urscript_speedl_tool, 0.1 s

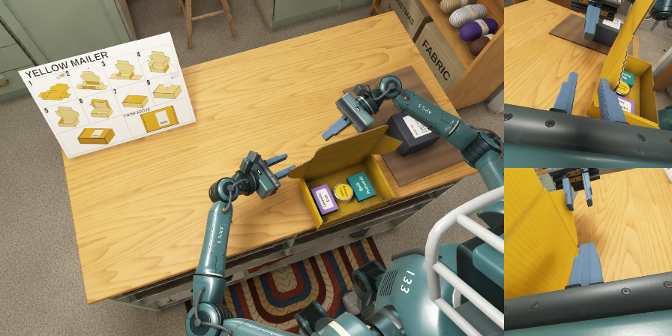R 211 979 505, -78 35 -52, -56 1 83, 0. L 96 978 420, 79 35 51, 55 -1 -84, 30. Base. Camera 1139, 0 92 38, 100 0 0

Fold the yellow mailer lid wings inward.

speedl(in_tool([-0.009, 0.013, -0.024, 0.00, 0.00, 0.00]), a=5) # right
rq_move(254) # right
speedl(in_tool([0.017, -0.025, -0.042, -0.26, 0.01, 0.20]), a=5) # left
rq_move(186) # left
set_base([0.000, 0.000, 0.00])
